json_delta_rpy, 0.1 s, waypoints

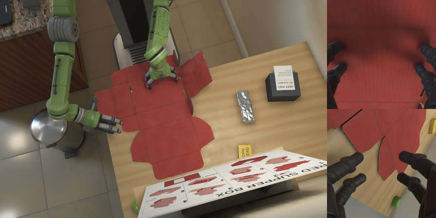R 711 -214 76, 36 67 -65, 30 57 76, 50, tips 18 -33 147, 18 33 146, -18 32 146, -18 -33 147. L 534 35 16, 3 0 -100, 1 100 0, 111, tips 19 63 147, 18 -63 146, -18 -63 146, -18 64 147. Base. Camera 1058 0 1253, -30 0 -95, 26 96 -8

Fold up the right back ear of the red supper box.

{"right": {"position": {"x": 2.0, "y": -0.9, "z": -24.6}, "rotation": {"roll": 0.0, "pitch": 0.1, "yaw": 0.0}, "grip": 0.40, "thumb": {"thumb_x": 0.0, "thumb_y": 0.3, "thumb_z": 0.1}, "index": {"index_x": 0.0, "index_y": 0.0, "index_z": 0.1}, "middle": {"middle_x": 0.0, "middle_y": 0.0, "middle_z": 0.4}, "ring": {"ring_x": 0.0, "ring_y": 0.3, "ring_z": 0.1}}, "left": {"position": {"x": -2.5, "y": 1.3, "z": -13.2}, "rotation": {"roll": -0.3, "pitch": -9.3, "yaw": 0.3}, "grip": 0.85, "thumb": {"thumb_x": 0.0, "thumb_y": -1.5, "thumb_z": -0.6}, "index": {"index_x": 0.0, "index_y": 1.3, "index_z": 1.5}, "middle": {"middle_x": 0.0, "middle_y": -0.2, "middle_z": 0.4}, "ring": {"ring_x": 0.0, "ring_y": -2.0, "ring_z": 0.2}}, "base": {"forward": -0.1, "left": -0.1, "turn_left": 0.0}}
